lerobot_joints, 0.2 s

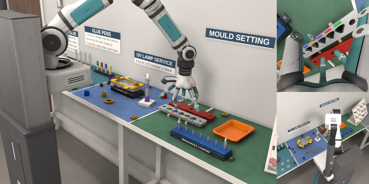R joints 32 46 94 -1 39 -32, 540 -306 79, -1 0 -100, 100 0 -1, 74, tips 0 -45 146, 112 -36 129, 26 37 147, -26 37 146, -113 -36 129. Torso joints 737. Base. Camera -470 -1050 633, 64 67 -37, 72 -69 1
{"j1.pos": 32.4, "j2.pos": 46.3, "j3.pos": 94.4, "j4.pos": -0.7, "j5.pos": 39.5, "j6.pos": -32.2, "grip.pos": 47, "thumb_x.pos": 0.0, "thumb_y.pos": -44.7, "thumb_z.pos": 146.3, "index_x.pos": 112.4, "index_y.pos": -36.4, "index_z.pos": 129.5, "middle_x.pos": 26.4, "middle_y.pos": 36.9, "middle_z.pos": 146.5, "ring_x.pos": -26.2, "ring_y.pos": 36.8, "ring_z.pos": 146.4, "little_x.pos": -112.9, "little_y.pos": -36.4, "little_z.pos": 129.2, "t1.pos": 736.8, "forward.pos": 0.0, "left.pos": 0.0, "turn_left.pos": 0.0}

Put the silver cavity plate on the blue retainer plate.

{"j1.pos": 32.3, "j2.pos": 46.8, "j3.pos": 94.3, "j4.pos": -0.2, "j5.pos": 39.0, "j6.pos": -32.4, "grip.pos": 47, "thumb_x.pos": 0.0, "thumb_y.pos": -44.6, "thumb_z.pos": 146.4, "index_x.pos": 112.5, "index_y.pos": -36.3, "index_z.pos": 129.4, "middle_x.pos": 26.6, "middle_y.pos": 36.8, "middle_z.pos": 146.6, "ring_x.pos": -26.6, "ring_y.pos": 37.1, "ring_z.pos": 146.5, "little_x.pos": -112.3, "little_y.pos": -36.4, "little_z.pos": 129.1, "t1.pos": 736.8, "forward.pos": 0.0, "left.pos": 0.0, "turn_left.pos": 0.0}
